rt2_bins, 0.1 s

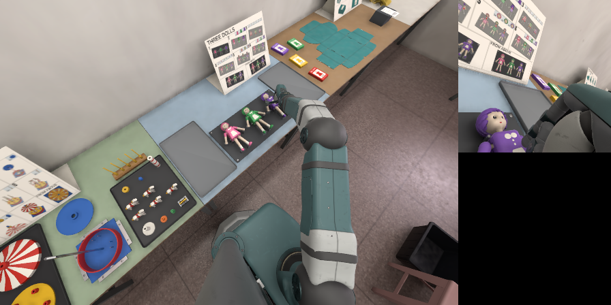R 581 599 874, 17 29 -94, 70 64 32, 0, tips 21 45 81, 17 48 125, 6 44 75. Base. Head 53 66. Camera -24 221 1601, 24 33 -91, 80 -60 0

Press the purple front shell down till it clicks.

0 128 128 127 128 128 128 255 128 128 128 128 128 128 128 128 128 128 128 128 128 128
